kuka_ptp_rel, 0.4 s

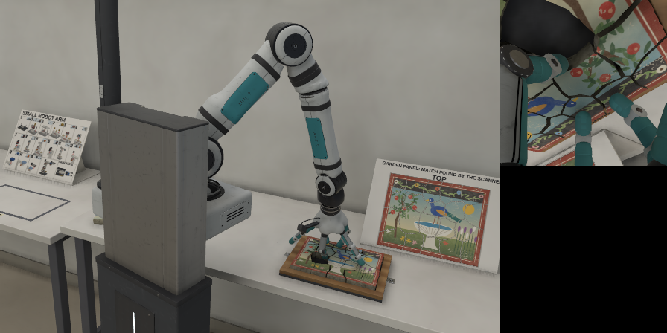R joints 39 32 130 56 13 -100, 419 -235 44, 25 3 -97, 96 12 26, 56, tips 0 -36 147, 112 -37 129, 21 29 147, -21 29 147, -113 -37 129. Torso joints 715. Base. Camera -769 -754 746, 77 54 -33, 59 -80 5

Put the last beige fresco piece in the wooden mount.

PTP_REL {A1 0.38, A2 -3.60, A3 1.20, A4 -7.76, A5 1.59, A6 7.62}
GRIP(56.1)
